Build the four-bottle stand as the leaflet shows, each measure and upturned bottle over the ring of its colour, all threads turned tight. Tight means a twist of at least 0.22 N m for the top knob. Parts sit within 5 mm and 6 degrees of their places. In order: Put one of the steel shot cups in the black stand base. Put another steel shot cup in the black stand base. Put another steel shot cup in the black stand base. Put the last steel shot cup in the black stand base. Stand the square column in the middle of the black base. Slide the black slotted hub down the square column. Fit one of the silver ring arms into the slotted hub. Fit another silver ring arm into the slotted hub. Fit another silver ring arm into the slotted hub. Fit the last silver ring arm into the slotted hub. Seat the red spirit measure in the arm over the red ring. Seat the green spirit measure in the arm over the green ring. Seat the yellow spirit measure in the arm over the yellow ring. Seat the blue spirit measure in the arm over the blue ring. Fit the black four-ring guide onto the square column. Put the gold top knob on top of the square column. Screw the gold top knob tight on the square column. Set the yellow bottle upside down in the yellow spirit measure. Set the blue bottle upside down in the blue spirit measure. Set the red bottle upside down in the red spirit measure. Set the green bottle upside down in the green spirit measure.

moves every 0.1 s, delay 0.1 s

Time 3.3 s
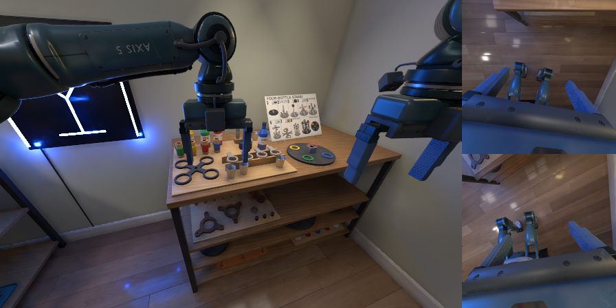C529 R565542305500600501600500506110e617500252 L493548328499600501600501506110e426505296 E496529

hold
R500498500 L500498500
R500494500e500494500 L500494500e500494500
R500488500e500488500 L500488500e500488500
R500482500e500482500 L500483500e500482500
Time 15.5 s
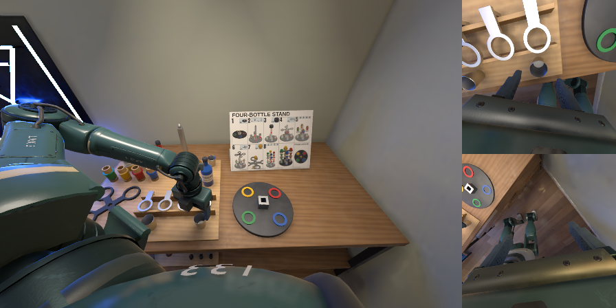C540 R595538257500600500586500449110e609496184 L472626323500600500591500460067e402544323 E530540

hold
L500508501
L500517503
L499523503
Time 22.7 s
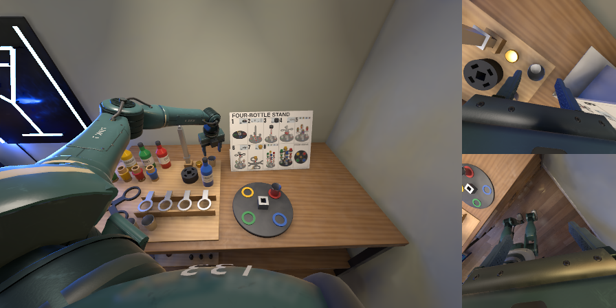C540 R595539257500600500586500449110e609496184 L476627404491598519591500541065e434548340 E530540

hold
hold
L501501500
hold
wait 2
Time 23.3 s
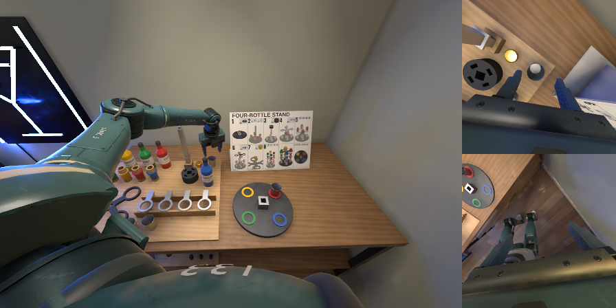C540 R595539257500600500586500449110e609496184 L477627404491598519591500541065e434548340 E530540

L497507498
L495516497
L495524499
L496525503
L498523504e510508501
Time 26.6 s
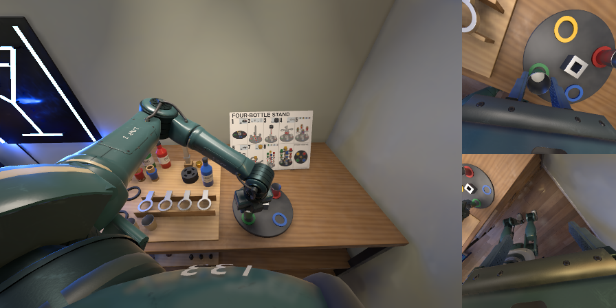C540 R595539257500600500586500449110e609496184 L517632330495598520597500525041e454549343 E530540

hold
hold
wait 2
L502506502
L503512502
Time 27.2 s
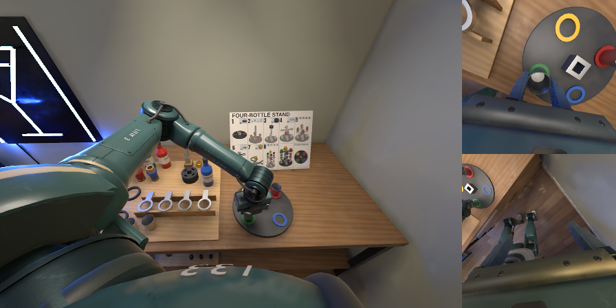C540 R595539257500600500586500449110e609496184 L517634330495598520597500525041e455550342 E530540

L502514501
L501511500500500500519
hold
L500502500
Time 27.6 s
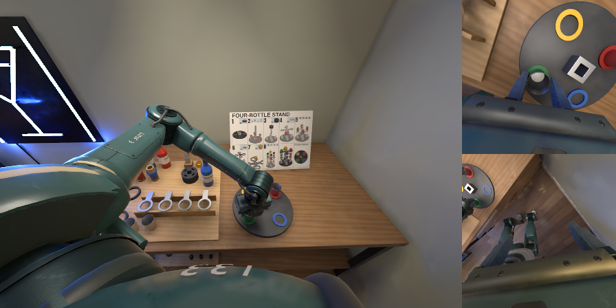C540 R595539257500600500586500449110e609496184 L518639331495598520597500525047e456553342 E530540

hold
L500498500
L500486497
L497474494500501500500
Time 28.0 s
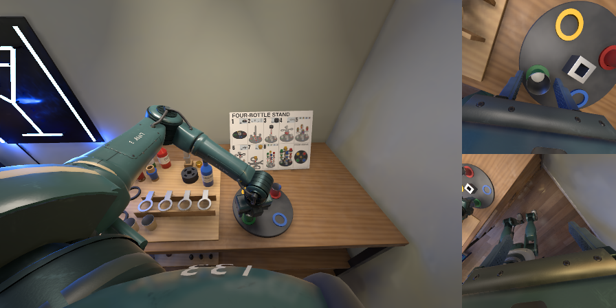C540 R595539257500600500586500449110e609496184 L518639330495598520597500525060e456553342 E530540

L478471493499505499500
L456476493497509499500e450479498
L442483493496512499500
L438487494496513500506
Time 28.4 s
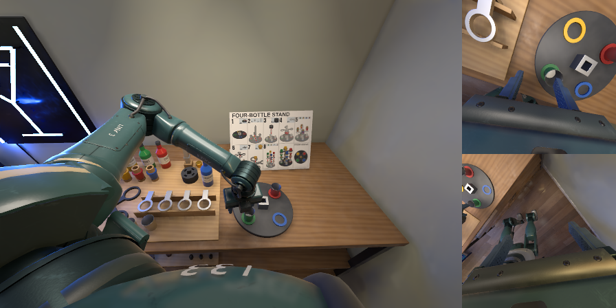C540 R595539257500600500586500449110e609496184 L506627328498598518599499516060e445546342 E530540

L436490494496513500500
L436490495496513500500
L436490495496513500500
L437490495496514500500
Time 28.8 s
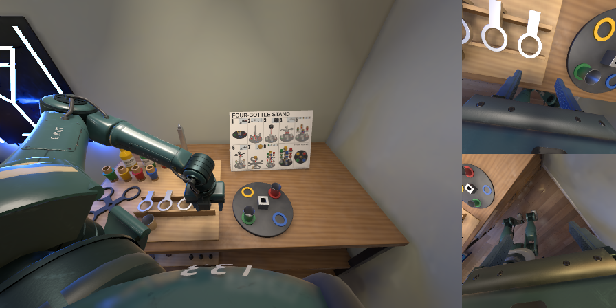C540 R595539257500600500586500449110e609496184 L479623326501599512600500497066e413542331 E530540

L438490494496514500500
L437490495497514501500
L435490497497513501500
L435492497497513502500
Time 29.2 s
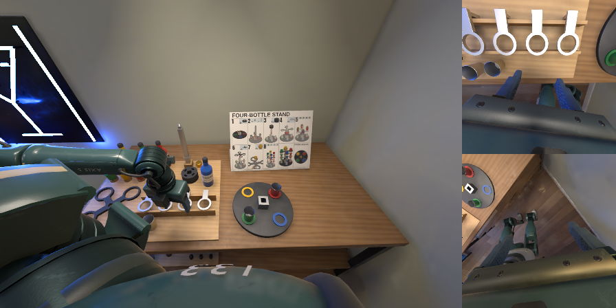C540 R595539257500600500586500449110e609496184 L452619323502600506597499477066e384547300 E530540

L437501497497513502500
L444511497497511502500
L462520499498507502500
L482524500
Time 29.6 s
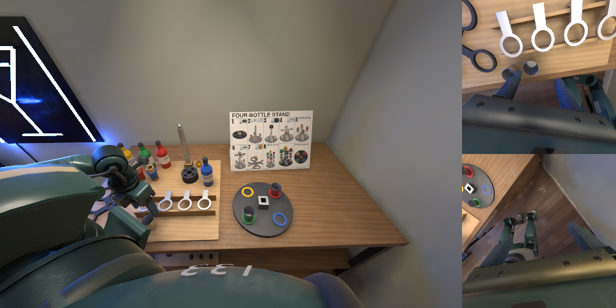C540 R595539257500600500586500449110e609496184 L427620321501600501592499462066e376548270 E530540

L495517500500501501500
hold
L500501500
hold
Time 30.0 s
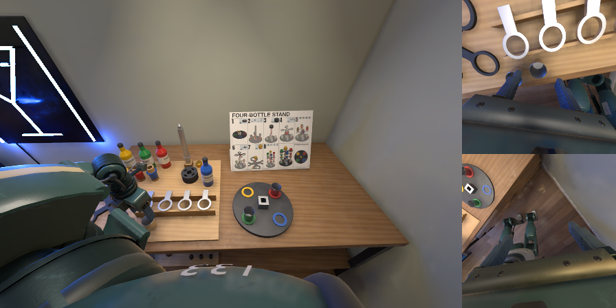C540 R595539257500600500586500449110e609496184 L425626321500600500592500460066e376547269 E530540

L500501501
L499508501
L499517500
L499524500e501493516
